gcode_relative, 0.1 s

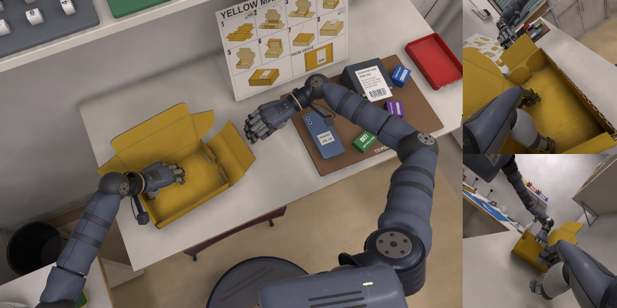R 507 -203 936, -2 59 -81, -2 81 59, 34, tips 15 22 124, 21 71 125, 4 71 125, -12 72 122, -27 74 109. L 520 101 876, 1 0 -100, -7 100 0, 81, tips 15 1 125, 21 -94 126, 4 -96 125, -13 -97 122, -28 -97 106. Base. Camera 173 81 1945, 31 -18 -94, -49 -87 0

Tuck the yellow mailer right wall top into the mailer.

T1 G91 G1 X-1.1 Y11.5 Z0.2 A0.0 B0.0 C0.0 S34.6
T2 M100 (thumb) 1.0 0.9 0.0
